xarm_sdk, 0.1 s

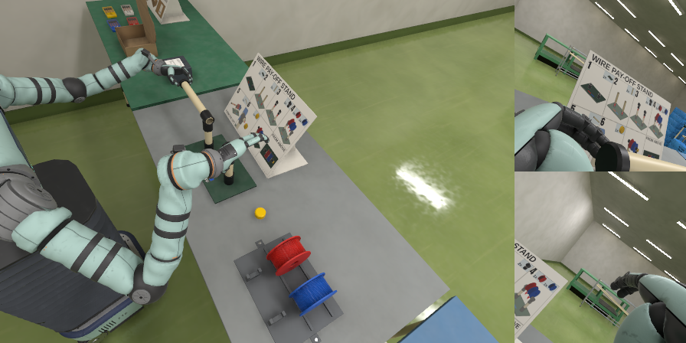R 530 -402 306, 60 8 -80, 80 -18 58, 81, tips 13 -28 92, 17 107 93, 3 107 94. L 655 120 182, -19 -97 -18, -98 19 0, 30, tips 12 -18 104, 17 -61 105, 3 -60 105. Base. Camera 208 -742 833, 46 42 -78, 75 -66 9
right.set_servo_cartesian([529.9, -401.5, 305.8, 144.2, -10.0, 84.4])
right.set_gripper_position(850)
right.move_thumb(12.8, -28.5, 91.6)
right.move_index(17.4, 106.7, 92.6)
right.move_middle(3.1, 107.3, 93.5)
left.set_servo_cartesian([655.0, 119.5, 181.6, 178.9, -79.8, -99.8])
left.set_gripper_position(321)
left.move_thumb(12.0, -17.7, 104.3)
left.move_index(17.3, -61.2, 105.1)
left.move_middle(3.1, -60.2, 105.1)
base.move(0.0, 0.0, 0.0)

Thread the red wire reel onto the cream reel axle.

right.set_servo_cartesian([523.4, -431.0, 284.7, 143.4, -8.3, 83.0])
right.move_thumb(12.7, -28.2, 91.9)
right.move_index(17.4, 106.5, 93.1)
left.set_servo_cartesian([654.8, 119.2, 181.9, 178.9, -79.9, -99.8])
left.set_gripper_position(168)
left.move_thumb(14.9, -43.2, 96.2)
left.move_index(16.7, -44.3, 100.2)
left.move_middle(3.7, -51.2, 102.1)
